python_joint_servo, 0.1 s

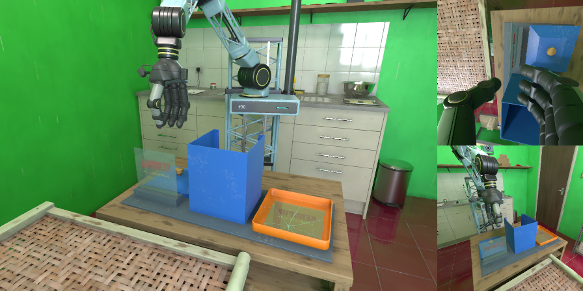R joints 48 38 41 89 -30 53 -162, 776 -267 283, 16 -4 -99, -94 29 -17, 33, tips 0 -29 176, 30 27 178, 0 27 178, -30 27 178. Torso joints 502. Camera 1532 -20 470, -94 -11 -33, -12 99 0
arm.servo_j([0.842, 0.668, 0.716, 1.561, -0.529, 0.930, -2.825])
arm.gripper.move(0.033)
arm.move_thumb(0.000, -0.029, 0.176)
arm.move_index(0.030, 0.027, 0.178)
arm.move_middle(0.000, 0.027, 0.178)
arm.move_ring(-0.030, 0.027, 0.178)
torso.move(0.502)

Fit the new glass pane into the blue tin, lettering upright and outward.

arm.servo_j([0.794, 0.799, 0.683, 1.376, -0.518, 1.152, -2.888])
